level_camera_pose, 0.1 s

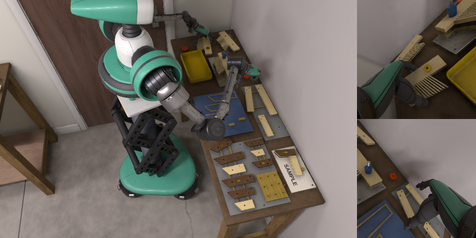R 303 1043 986, 2 100 1, 85 -2 53, 96, tips 15 -12 123, 24 106 124, 6 107 125, -10 40 66, -22 39 60. L 113 1169 1447, 2 100 -2, -100 2 -6, 83, tips 15 3 125, 24 -95 125, 6 -95 125, -10 -42 56, -22 -42 51. Base. Camera 2033, -3 81 59, 100 4 0
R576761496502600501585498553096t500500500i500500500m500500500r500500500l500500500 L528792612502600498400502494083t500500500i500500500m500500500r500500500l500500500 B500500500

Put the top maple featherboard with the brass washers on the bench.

R573761503502600501587498550096t500501500 L528793612502600498400502494069t500495501i500502500m500502500
